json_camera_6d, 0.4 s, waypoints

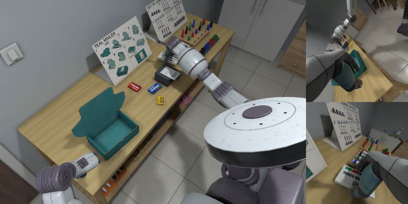R 115 -332 1646, -21 51 83, 47 -70 54, 66, tips 22 13 153, 30 99 154, 6 99 155. L -283 285 976, -27 39 88, -68 57 -46, 30, tips 21 -33 153, 30 -83 154, 5 -83 154. Base. Camera 1920, 2 -62 -79
{"right": {"position": [0.115, -0.332, 1.646], "rotation": [-0.860, -0.503, 0.091, 0.466, -0.697, 0.545], "gripper": 0.066, "thumb": [0.022, 0.013, 0.153], "index": [0.030, 0.099, 0.154], "middle": [0.006, 0.099, 0.155]}, "left": {"position": [-0.283, 0.285, 0.976], "rotation": [0.680, 0.723, -0.117, -0.682, 0.567, -0.462], "gripper": 0.030, "thumb": [0.021, -0.033, 0.153], "index": [0.030, -0.083, 0.154], "middle": [0.005, -0.083, 0.154]}, "base": [0.000, 0.000, 0.000]}

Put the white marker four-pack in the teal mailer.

{"right": {"position": [0.110, -0.354, 1.566], "rotation": [-0.879, -0.473, 0.065, 0.425, -0.714, 0.556], "gripper": 0.051, "thumb": [0.023, 0.027, 0.152], "index": [0.030, 0.089, 0.153], "middle": [0.006, 0.092, 0.153]}, "left": {"position": [-0.282, 0.285, 0.975], "rotation": [0.680, 0.724, -0.117, -0.682, 0.567, -0.462], "gripper": 0.030, "thumb": [0.021, -0.033, 0.153], "index": [0.030, -0.084, 0.155], "middle": [0.006, -0.084, 0.155]}, "base": [0.000, 0.000, 0.000]}
